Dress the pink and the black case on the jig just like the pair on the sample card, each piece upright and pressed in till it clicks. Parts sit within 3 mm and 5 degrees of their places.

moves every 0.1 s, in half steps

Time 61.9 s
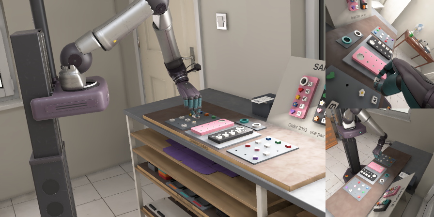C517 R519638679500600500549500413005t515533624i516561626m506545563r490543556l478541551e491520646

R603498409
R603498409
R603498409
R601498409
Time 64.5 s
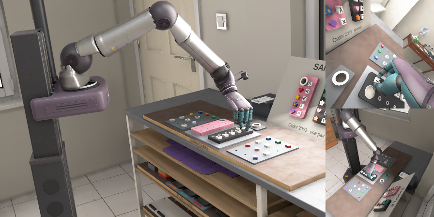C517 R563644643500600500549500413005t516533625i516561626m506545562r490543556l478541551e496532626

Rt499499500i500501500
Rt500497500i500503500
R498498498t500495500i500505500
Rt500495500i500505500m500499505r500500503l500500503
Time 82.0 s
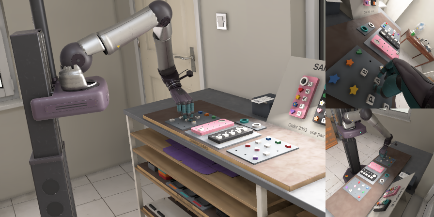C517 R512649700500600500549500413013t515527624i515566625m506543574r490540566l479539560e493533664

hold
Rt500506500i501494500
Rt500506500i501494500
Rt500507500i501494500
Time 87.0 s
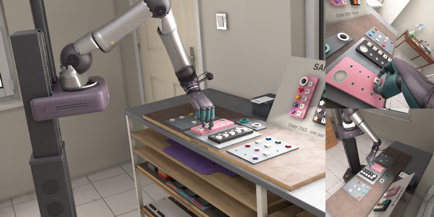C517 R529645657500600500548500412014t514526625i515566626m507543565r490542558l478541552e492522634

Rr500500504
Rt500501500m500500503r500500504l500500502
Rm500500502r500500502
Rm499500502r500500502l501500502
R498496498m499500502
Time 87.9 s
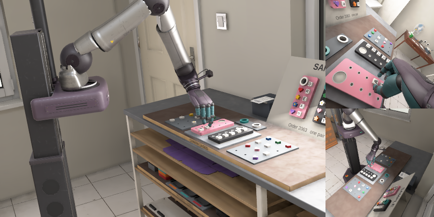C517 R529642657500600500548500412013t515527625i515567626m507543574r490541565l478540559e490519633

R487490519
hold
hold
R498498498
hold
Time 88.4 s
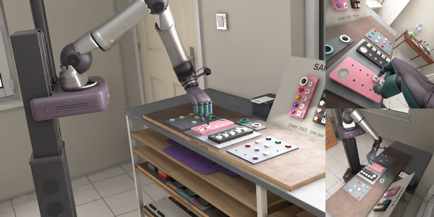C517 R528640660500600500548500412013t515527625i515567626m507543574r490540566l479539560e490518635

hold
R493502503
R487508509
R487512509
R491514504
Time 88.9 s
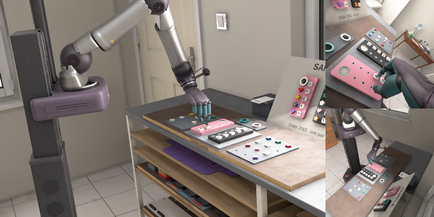C517 R526641661500600500548500412013t515527625i515567626m507543574r490540566l479539560e490519636

R496514501
R498516498
R498516498
R498522498
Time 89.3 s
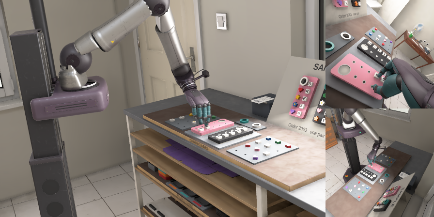C517 R526643661501600499548499412012t515527625i515565625m507543574r490540566l479539560e491520636

R496522501502500502500i500501500
R496520501
Ri500503501
hold
Ri500504502
R496516503
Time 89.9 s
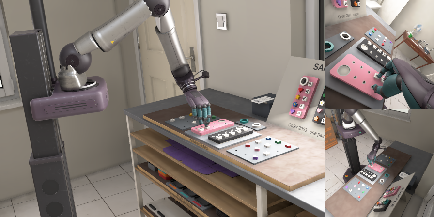C517 R526643661502600498547498412012t515527625i515564624m507543574r490540566l479539560e492521637

R496504503i500505502
R498488498
R509478482
R523468459i500503501
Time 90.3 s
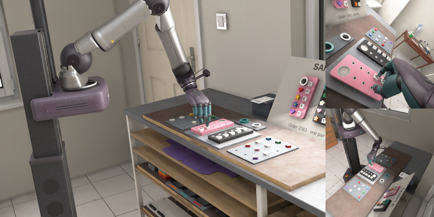C517 R527642661500600499548499412014t515527625i515568626m507543574r490540566l479539560e491519636

R540474431i500499500
R554484410i500498499
R564494398i500497499
R567496393
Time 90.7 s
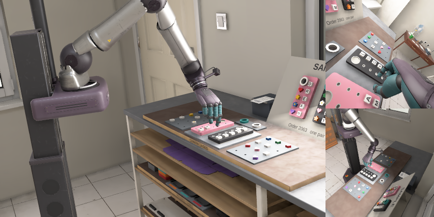C517 R537638645500600500548500412013t515527625i515566626m507543574r490540566l479539560e488517627

R567498392e494510438
R567498392
R567500392
R567498393
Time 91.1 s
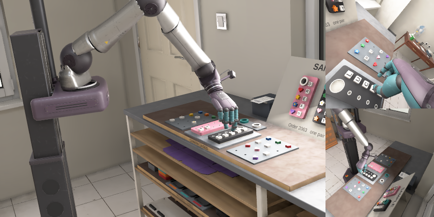C517 R548638629500600500548500412013t515527625i515566626m507543574r490540566l479539560e487519617

R567498393
R565498394500498498500
R567498393
R565500394
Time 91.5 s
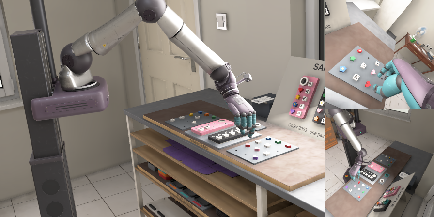C517 R561638608500600500548500413013t515527625i515566626m507543574r490540566l479539560e487523609

R566508398
R559520405
R544538431
R526546454
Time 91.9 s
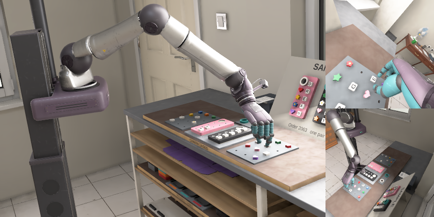C517 R571643593500600500548500413013t515527625i515566626m507543574r490540566l479539560e489532603

R511538482
hold
hold
R498500500500500500500
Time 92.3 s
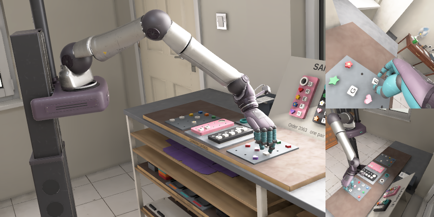C517 R572646591500600500549500413013t515527625i515566626m507543574r490540566l479539560e490537602

hold
hold
R498508500
R498516500
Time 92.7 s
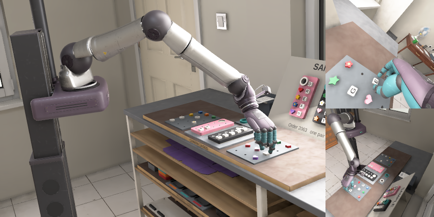C517 R573647591500600500549500413013t515527625i515566626m507543574r490540566l479539560e490537602

R498518500
R498512500
hold
R498502500
hold
Rt500505500i500495500
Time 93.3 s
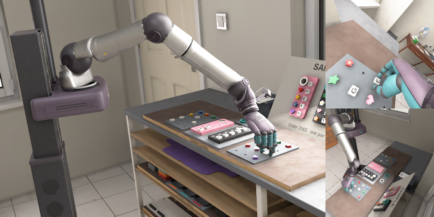C517 R573649591500600500549500413012t515527625i515566625m507543574r490540566l479539560e491539602

hold
Rt500506500i500494500
Rt500503500i501493500
Rt500500499i501493500
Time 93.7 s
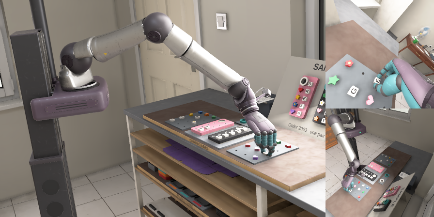C517 R573649591500600500549500413007t515531625i515562626m507543574r490540566l479539560e491539602

Rt500503499i501496499
Rt500508498i501492497m500500499r500500499l500500499
Rt501512497i502490496m500500497r500500497l501500497
hold
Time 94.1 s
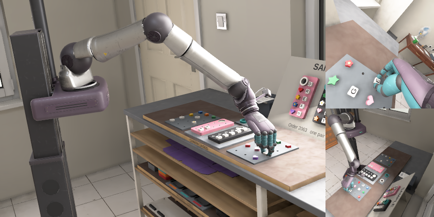C517 R573649591500600500549500413005t515532624i516560626m507544573r490540565l479539559e491539602

Rm500500497r500500497l501500497
Rt501510498i501490497m500500497r500500497l501500497
Rm500500497r500500497
Rm500500497r500500497l500500498
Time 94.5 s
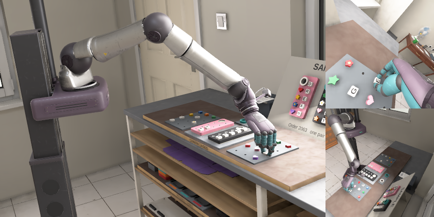C517 R573649591500600500549500413005t515532625i516560626m507544569r490540561l480539555e491539602

Rm500500497r500501497l500500498
R496498501
R496490501m500500497r500501498l500501498
R495472505
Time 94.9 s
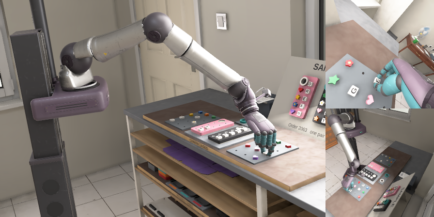C517 R573649591500600500549500413005t515532625i515561626m507544565r490540558l479539553e491539602

R490446514
R479438539t502510497m500501498r500501499l500501499
R461448571
R446466600
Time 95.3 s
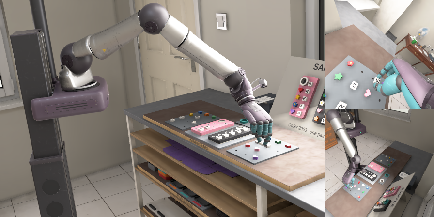C517 R570640596500600500549500413005t516532625i515561626m507545563r490541557l478541551e488530604

R438482614r499501499l500501499
R435492616
R435498618
R435500618
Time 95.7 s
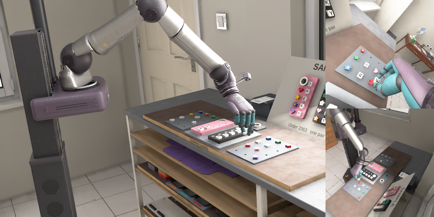C517 R559638617500600500549500413005t516532625i515561626m507545563r490542556l478542551e488522612

R435500618
R435500618
R435498618
R435498618e509498555
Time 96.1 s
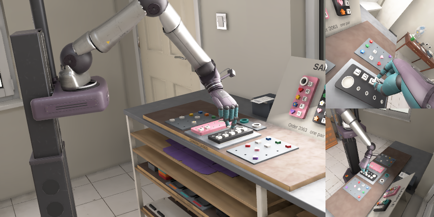C517 R548638637500600500548500413005t516532625i515561626m507545563r490542556l478542551e489519622

R437500618
R443506605
R451514587
R467522559
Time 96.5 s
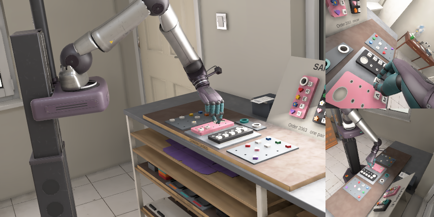C517 R537639656500600500549500413005t516532625i515561626m507545563r490542556l478542551e491520632

R482524534
R493518516
hold
hold
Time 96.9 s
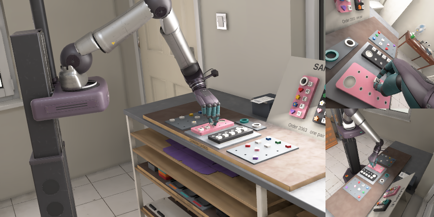C517 R535643661500600500549500413005t516532625i515561626m507545563r490542556l478542551e492523635

hold
R502502498500496500500
R504504499500494500500
R502508500
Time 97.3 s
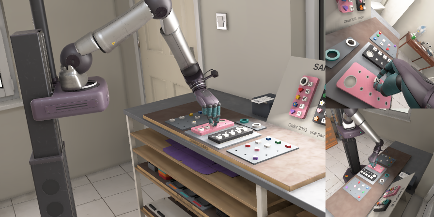C517 R536643661500600500550500414005t516532625i515561626m507545563r490542556l478542551e492523635

R500508500
hold
hold
hold
Rt500507498i501492498r500501500
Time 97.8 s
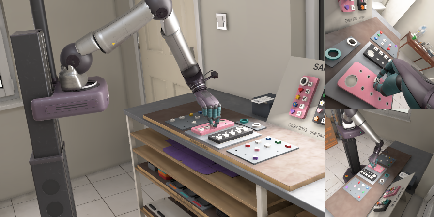C517 R536644661500600500551500414005t516532625i515561626m507545563r490542556l478542551e493524636

Rt500502499i500497499
Rt500499500i500501500r500499500
Rt500497500i499503500r500499500
Rt500495500i499505500
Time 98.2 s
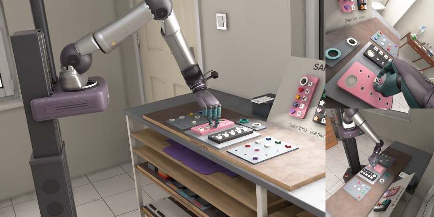C517 R536644661500600500551500414009t515530625i515563626m507545563r490542556l478542550e493524635

Ri500505500m500499505r500499504l501498502
Rt500498500m500499504l501498505
Ri500501500m499499507r500499507l500499504
Rl500499506
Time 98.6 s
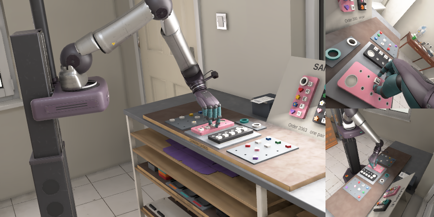C517 R536644661500600500551500414014t515527625i515567626m506543569r490540562l478540555e493524635

Rm500501504r500500504
Rm500501503r500500502
Rm500500502r500500502
R498496498m500500502l501500501
R498484498m500500502
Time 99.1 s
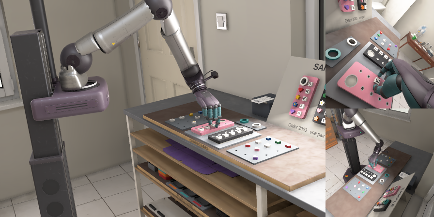C517 R536644661500600500551500414014t515527625i515567626m506544572r490540566l479539559e493524636

R498472500
R494472509
R487480517
R487490517
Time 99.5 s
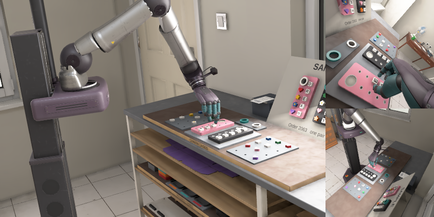C517 R535640662500600500551500414014t515527625i515567626m506544574r490540566l479539559e491521636

hold
hold
hold
R490502502
R485506507
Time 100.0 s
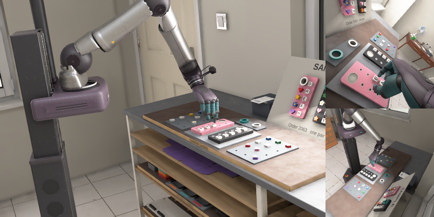C517 R534640664500600500551500414014t515527625i515567626m506544574r490540566l479539559e491521636

R485510507
R493512503
R498514500
R498516498
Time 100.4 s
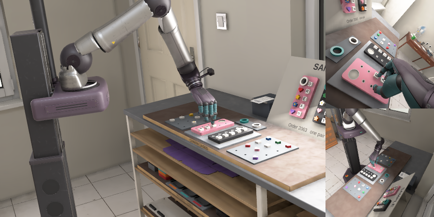C517 R532642665500600500551500414014t515527625i515567626m506544574r490540566l479539559e492522638

R498518498
R496522501
R496522501
Ri500501500
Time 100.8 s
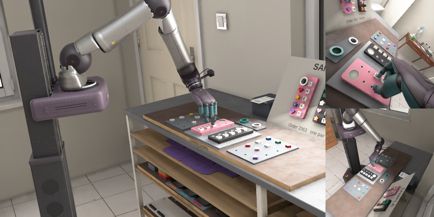C517 R533643665501600499551498414013t515527625i515565625m506544574r490540566l479539559e492523638

hold
R496520503
Ri500502501
R496516503
R496502503i500503502
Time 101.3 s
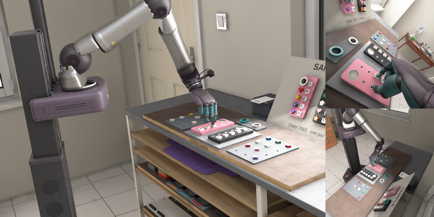C517 R533643664502600498550498414013t515527625i515565624m506544574r490540566l479539559e493523639

R498488500
R510476486
R526470465i500502501
R545474438i500499500
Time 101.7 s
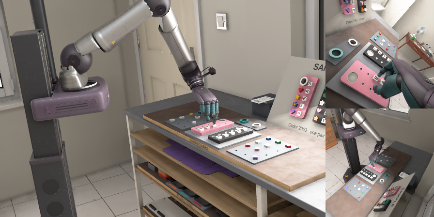C517 R535640663500600500551500414014t515527625i515568626m506544574r490540566l479539559e491521636

R560484419502502500500i500498499
R572494409
R576496406
R577498404
